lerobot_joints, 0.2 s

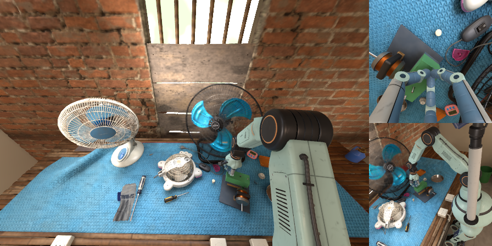R joints 8 41 100 1 33 3, 496 -69 857, -1 0 -100, 98 -19 -1, 0, tips 0 -8 144, 6 5 144, -6 4 143. Torso joints 303. Base. Camera 57 211 1569, 80 1 -60, 1 -100 0
{"j1.pos": 7.6, "j2.pos": 41.1, "j3.pos": 100.4, "j4.pos": 1.1, "j5.pos": 33.1, "j6.pos": 2.6, "grip.pos": 0, "thumb_x.pos": 0.0, "thumb_y.pos": -8.4, "thumb_z.pos": 143.7, "index_x.pos": 5.8, "index_y.pos": 5.0, "index_z.pos": 143.7, "middle_x.pos": -6.0, "middle_y.pos": 4.2, "middle_z.pos": 143.2, "t1.pos": 302.5, "forward.pos": 0.0, "left.pos": 0.0, "turn_left.pos": 0.0}

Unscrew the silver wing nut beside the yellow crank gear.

{"j1.pos": 7.5, "j2.pos": 40.9, "j3.pos": 100.8, "j4.pos": 0.8, "j5.pos": 32.8, "j6.pos": -24.4, "grip.pos": 0, "thumb_x.pos": 0.0, "thumb_y.pos": -1.2, "thumb_z.pos": 140.0, "index_x.pos": -4.6, "index_y.pos": -3.0, "index_z.pos": 136.5, "middle_x.pos": 4.0, "middle_y.pos": -1.7, "middle_z.pos": 137.2, "t1.pos": 302.5, "forward.pos": 0.0, "left.pos": 0.0, "turn_left.pos": 0.0}
